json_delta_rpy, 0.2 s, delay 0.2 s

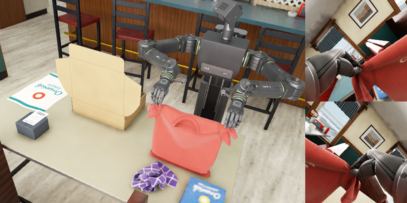R 679 -153 317, 51 1 -86, 86 1 51, 0, tips 13 31 105, 19 43 106, 3 44 107, -11 39 103, -24 40 92. L 678 162 317, 50 -1 -86, -86 1 -50, 0, tips 14 -31 105, 18 -43 106, 3 -42 106, -10 -38 103, -23 -40 92. Base. Camera 1634 165 1031, -77 -28 -58, -40 91 9

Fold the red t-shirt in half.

{"right": {"position": {"x": -23.8, "y": 0.2, "z": -22.2}, "rotation": {"roll": -0.2, "pitch": 0.5, "yaw": 0.6}}, "left": {"position": {"x": -23.7, "y": 0.3, "z": -22.9}, "rotation": {"roll": 0.0, "pitch": 0.5, "yaw": -0.7}}}
